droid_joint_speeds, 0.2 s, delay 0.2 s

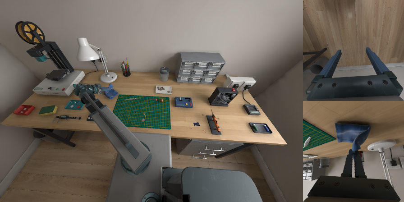R joints 40 56 56 -49 -75 89, 380 -672 77, -27 -73 -63, 87 -46 16, 5. L joints 0 162 180 0 -90 0, 794 170 -10, 0 0 -100, 0 100 0, 80. Torso joints 519. Camera -33 -77 684, 4 -63 -78, -100 -7 0

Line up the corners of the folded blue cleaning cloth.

[0.23, -0.021, -0.021, 0.64, 0.08, -0.21, 0.99, 0.00, 0.000, 0.000, 0.00, 0.00, 0.00, 0.00, 0.000]
